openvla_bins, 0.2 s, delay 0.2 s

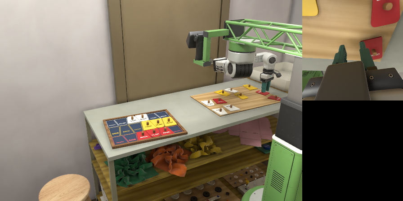R 813 -77 1862, 2 92 39, 79 -26 55, 33. Base. Camera 762, -3 -92 -39

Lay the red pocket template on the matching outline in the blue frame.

147 133 128 128 129 128 90 128 128 128
